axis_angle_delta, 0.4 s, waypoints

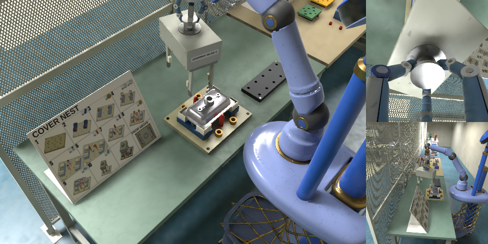R 566 41 408, 2 7 -100, 28 96 7, 39, tips 0 -28 146, 24 14 146, -23 12 146. Base. Camera -176 843 1146, 45 -47 -76, -72 -70 0

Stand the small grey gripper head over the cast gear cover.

position: -10.5 1.8 -0.2; rotation: -0.02 0.00 1.00 18.1; gripper: 2.4; thumb: 0.0 0.8 -0.3; index: -1.1 -0.6 -0.5; middle: 1.1 -0.5 -0.5
base: 0.0 0.0 0.0
